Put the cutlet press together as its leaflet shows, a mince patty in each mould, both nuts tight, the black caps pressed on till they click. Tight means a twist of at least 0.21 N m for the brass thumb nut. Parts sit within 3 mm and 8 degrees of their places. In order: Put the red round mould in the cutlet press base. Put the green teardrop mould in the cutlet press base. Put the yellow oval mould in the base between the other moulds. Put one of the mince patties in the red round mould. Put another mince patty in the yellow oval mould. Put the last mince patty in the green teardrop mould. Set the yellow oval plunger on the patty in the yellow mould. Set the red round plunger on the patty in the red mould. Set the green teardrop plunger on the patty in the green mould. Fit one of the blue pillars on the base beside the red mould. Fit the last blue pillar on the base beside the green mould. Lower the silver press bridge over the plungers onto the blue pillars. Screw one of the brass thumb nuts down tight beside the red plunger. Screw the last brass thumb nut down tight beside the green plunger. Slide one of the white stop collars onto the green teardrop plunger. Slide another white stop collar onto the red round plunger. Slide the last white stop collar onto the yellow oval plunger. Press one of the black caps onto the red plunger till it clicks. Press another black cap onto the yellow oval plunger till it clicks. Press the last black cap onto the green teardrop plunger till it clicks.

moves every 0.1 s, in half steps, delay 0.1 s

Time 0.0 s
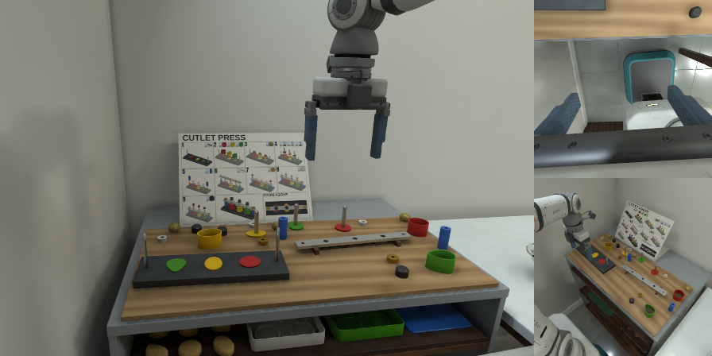C517 R536535402500600500597500524110e603455341

hold
B504500500
B513500500
B524500500
B534500500
B541500501
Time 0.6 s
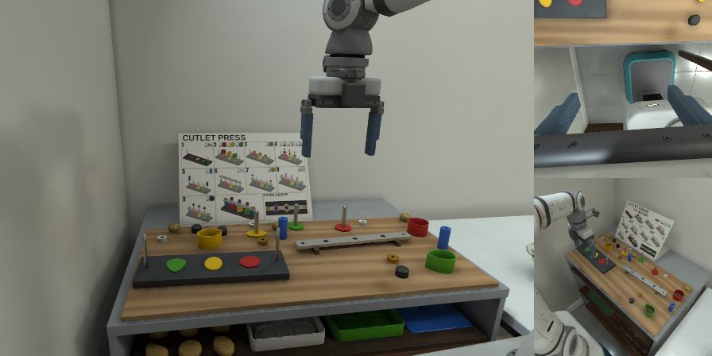C517 R534535409500600500597500524110e602455346

B543500501
B540500501
B533500501
B523500501
hold
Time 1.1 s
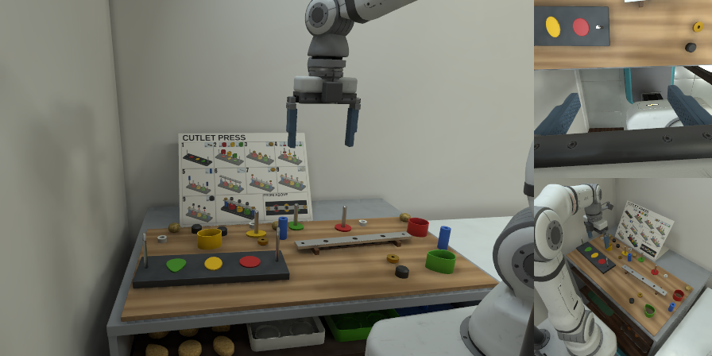C517 R529535429500600499597500524110e596455367

hold
hold
hold
hold
hold
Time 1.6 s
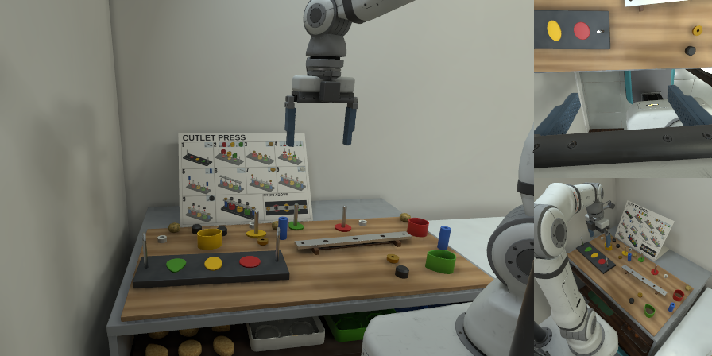C517 R529535429500600500597500524110e596455368

hold
hold
R502500503500502500463 B500500500
R517502512500508500500
R535508528500516500500
R557526547500528500500
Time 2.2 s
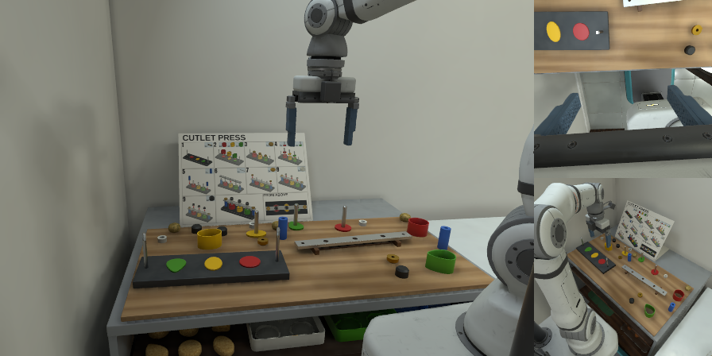C517 R530535430500600500597500522105e596455368

R575544560500538500500
R585556570500542500500
R591562574500544500500
R592564575502546499500
R592564575502546499500
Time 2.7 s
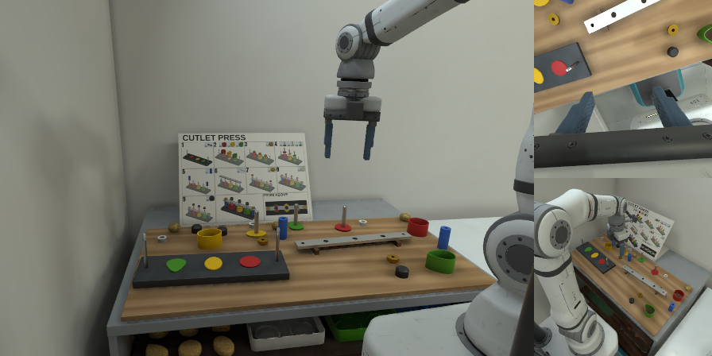C517 R549546445500600499600500490073e596456371

R591564574502544499500
R591566574502544499500
R589566575502544499500
R589566575502544499500
R591566574502544499500
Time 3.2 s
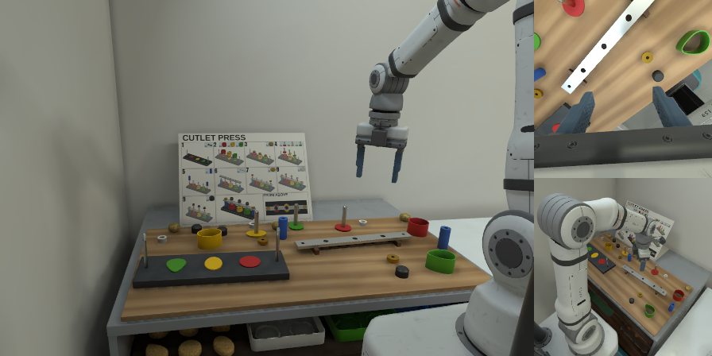C517 R572563465499600499587500452073e594458386

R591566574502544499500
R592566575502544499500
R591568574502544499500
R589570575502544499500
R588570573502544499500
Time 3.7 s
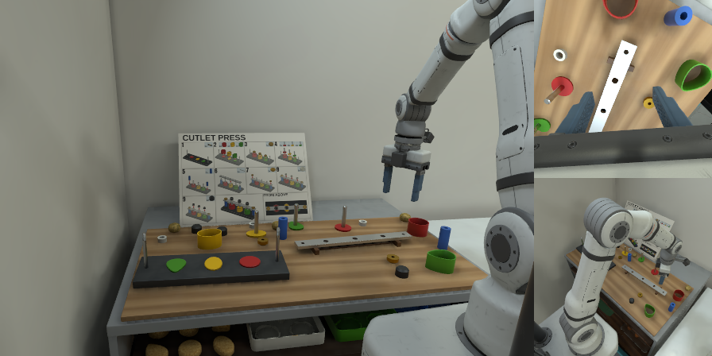C517 R596581484499600499562500421073e598466409

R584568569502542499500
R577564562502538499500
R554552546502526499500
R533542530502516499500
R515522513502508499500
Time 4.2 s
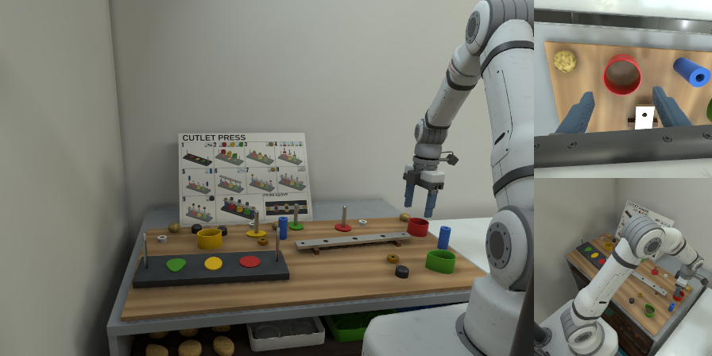C517 R616599500499600499531500405073e608480430

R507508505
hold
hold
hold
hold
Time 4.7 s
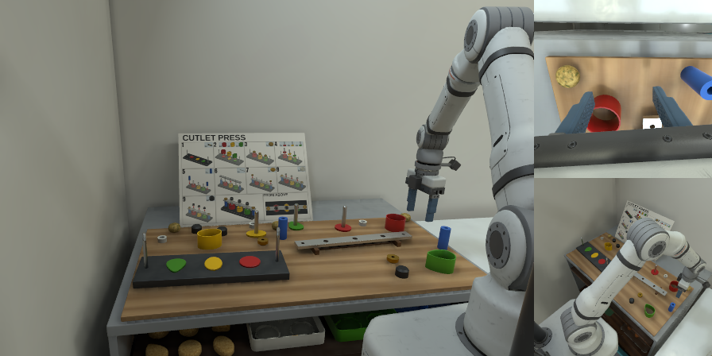C517 R618601501499600500529500404073e608481431

R482490506
R464482513
R440484521502502499500
R429494526
R436506522
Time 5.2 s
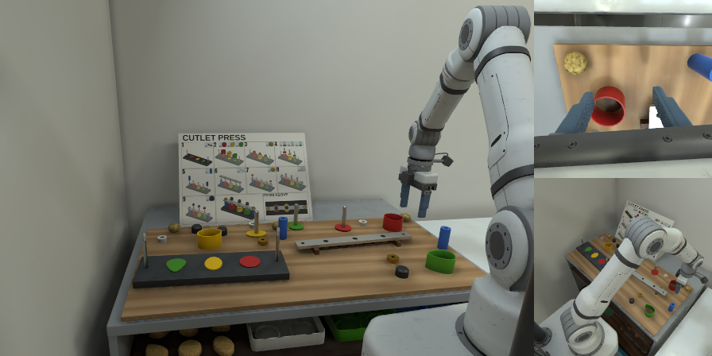C517 R611598504500600501528501404073e605480431

R457512516
R481510508
R494504502500500500500
R499500498
hold
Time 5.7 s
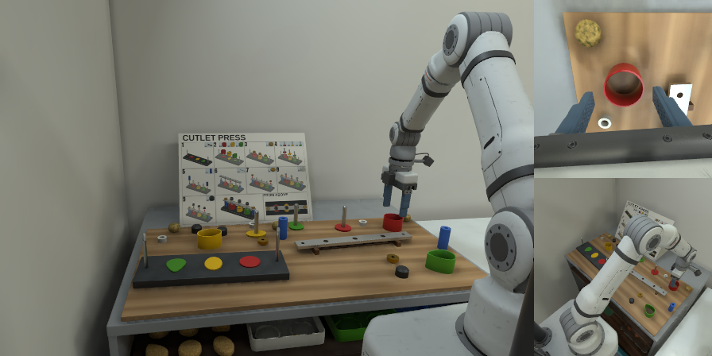C517 R601600507500600501528500404073e600483434

R500502500
R502522499
R502544499
R502552499498502501500
R500544500
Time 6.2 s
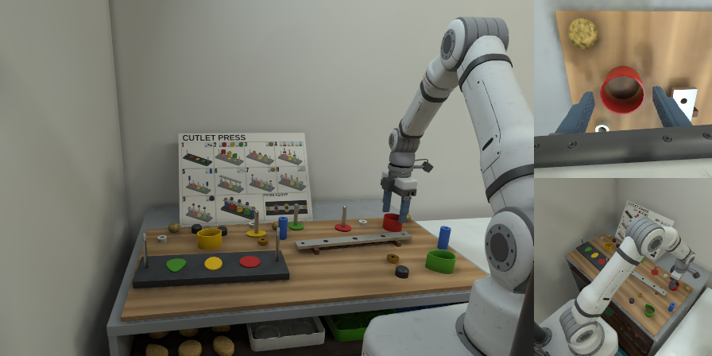C517 R601607507500600500527500404073e600486437

R500526500500500500500
hold
hold
R500498500500500500473
R500500500
hold
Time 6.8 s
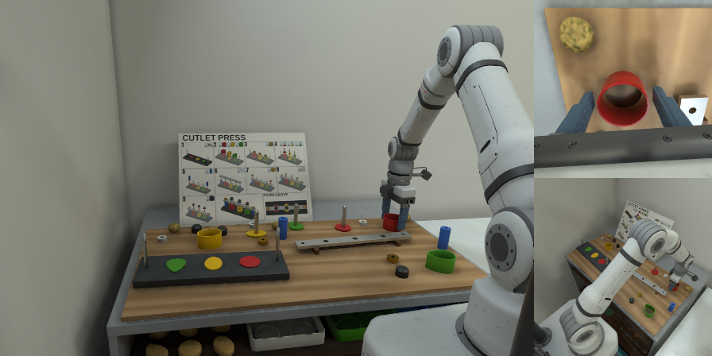C517 R601611507500600500527500404073e600488439

hold
hold
hold
hold
hold
R496480495
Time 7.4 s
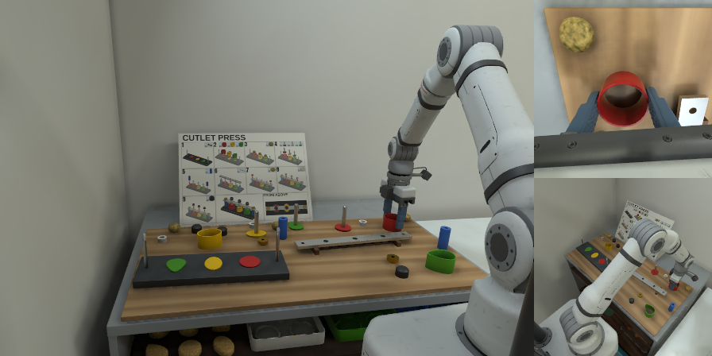C517 R601611507500600500527500404056e600488439

R484460490500498500500
R455444472500492500500
R426442454500488500500
R405442440500486500500
R395442435498484501500
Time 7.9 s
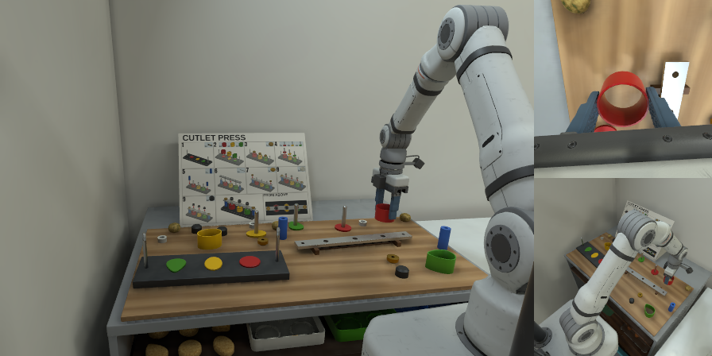C517 R590600501500600500533500406056e596481431

R391444433498484501500
R391446433498484501500
R390450431498484501500
R390452431498482501500
R389454432498482501500
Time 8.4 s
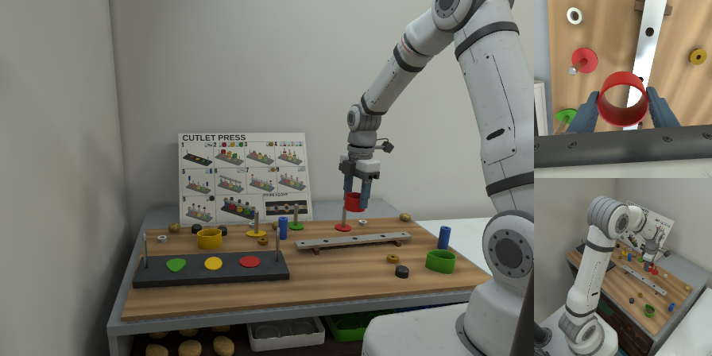C517 R562586483500600500547500412056e585469414

R389454432498484501500
R387458431498484501500
R386462429500482500500
R385466430500482500500
R385470430498482501500
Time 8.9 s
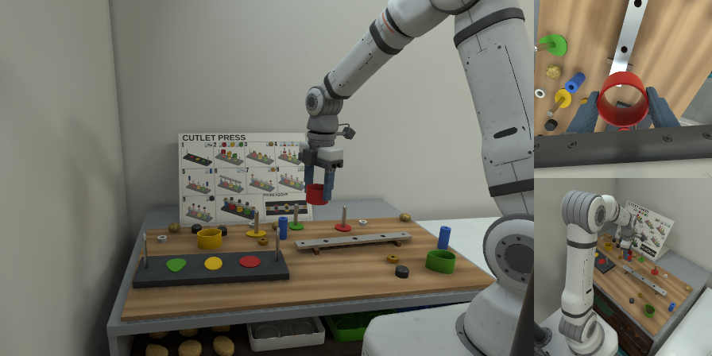C517 R533575465501600500560500420056e577465400

R383478429498482501500
R382492430500482503500
R386516432500484503500
R395544437498484501500
R423578456498488501500
